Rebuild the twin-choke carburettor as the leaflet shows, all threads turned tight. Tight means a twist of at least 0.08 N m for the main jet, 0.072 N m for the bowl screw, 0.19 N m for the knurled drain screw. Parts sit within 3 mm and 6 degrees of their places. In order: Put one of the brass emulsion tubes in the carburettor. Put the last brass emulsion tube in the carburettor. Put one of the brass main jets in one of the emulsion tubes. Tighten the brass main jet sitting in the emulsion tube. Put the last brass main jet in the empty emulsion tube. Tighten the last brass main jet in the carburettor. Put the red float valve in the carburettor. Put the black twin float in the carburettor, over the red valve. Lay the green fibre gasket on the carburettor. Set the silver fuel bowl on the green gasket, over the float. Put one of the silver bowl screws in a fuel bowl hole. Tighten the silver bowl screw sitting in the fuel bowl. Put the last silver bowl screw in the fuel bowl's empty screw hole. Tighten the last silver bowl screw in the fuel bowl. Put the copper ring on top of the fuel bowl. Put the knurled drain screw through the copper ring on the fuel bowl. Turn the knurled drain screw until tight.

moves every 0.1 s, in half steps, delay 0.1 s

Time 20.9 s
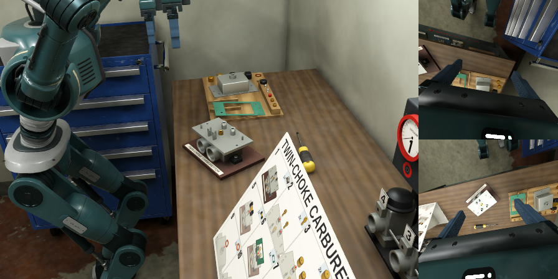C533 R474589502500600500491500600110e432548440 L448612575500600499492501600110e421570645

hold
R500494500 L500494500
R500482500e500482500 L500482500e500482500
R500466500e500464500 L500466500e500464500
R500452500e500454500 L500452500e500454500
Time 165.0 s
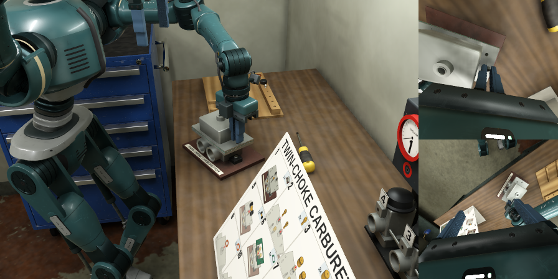C533 R467571457501600500528500596110e406530415 L509650471500600500560500420008e483582541

L500504500
L500508500
L500510500
L500512500
hold
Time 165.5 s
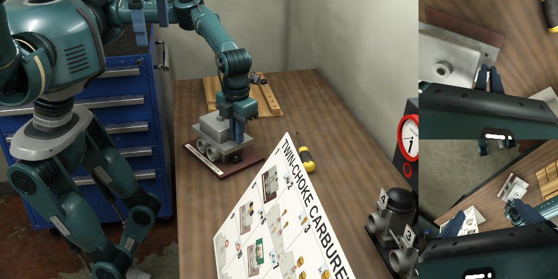C533 R467571457501600500528500596110e406530415 L509650471501600500560499420008e483583541

hold
L498510502
L498508502
L498506502
hold
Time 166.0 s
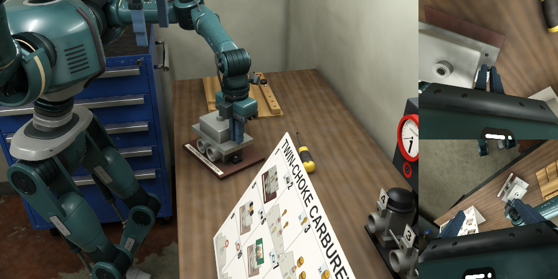C533 R467571457501600500528500596110e406531415 L509650471501600499560499420008e483583541

hold
hold
L498500498
hold
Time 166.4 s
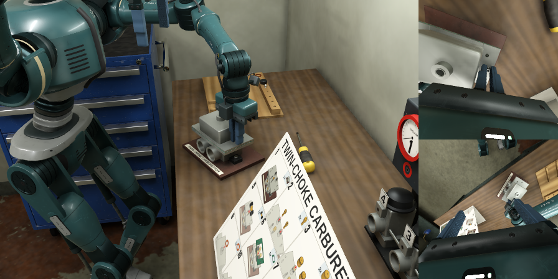C533 R467571457500600500528500596110e406531415 L509651471500600500560500420008e484583541

hold
L500504500
L500506500
hold
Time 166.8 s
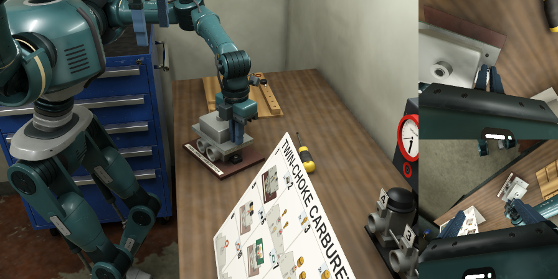C533 R467571457501600500528500596110e406530415 L509652471501600500560500420008e483583541

hold
L500504500502546502500
L500504500502590502500
L500504500502608502500
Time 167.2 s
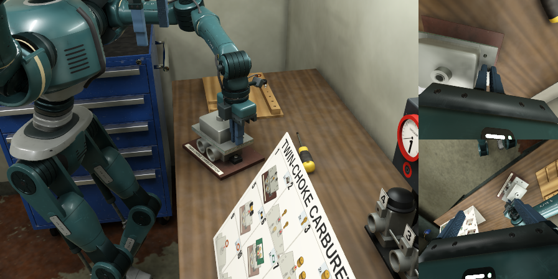C533 R467571457501600500528500596110e406530415 L509652471500600500541500409008e483584541

L500504500500608502500
L498504500500610502500
L498504500502610502500
L498504502502612502500
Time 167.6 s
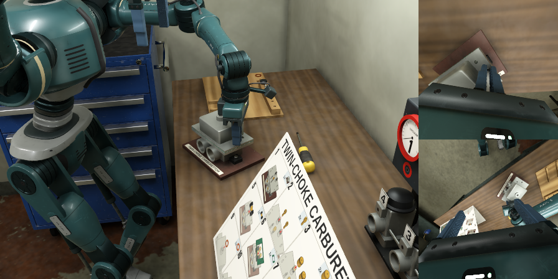C533 R467571457501600500528500596110e406530415 L509652471501600500464500407008e484585541

L500504502502610502500
L500504502502612502500
L500504502502610502500
L500504502502610502500
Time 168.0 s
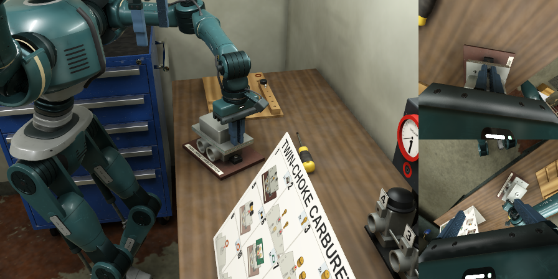C533 R467571457501600500528500596110e406531415 L509652471501600500408501462008e484586541

L500502502502608502500
L500502502502610502500
L500502502502612502500
L500502502502610502500
